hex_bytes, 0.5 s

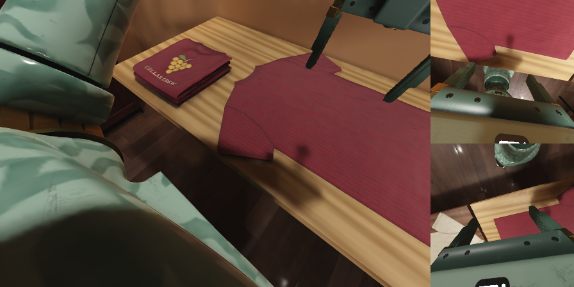R 316 140 -62, 0 100 0, -73 0 68, 110. L 210 154 226, 0 100 0, 73 0 -68, 110. Base. Head 43 57. Camera 431, 0 84 54, 100 0 0

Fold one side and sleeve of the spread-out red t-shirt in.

8008008008008008000008008008008008008000005C34D683F800800
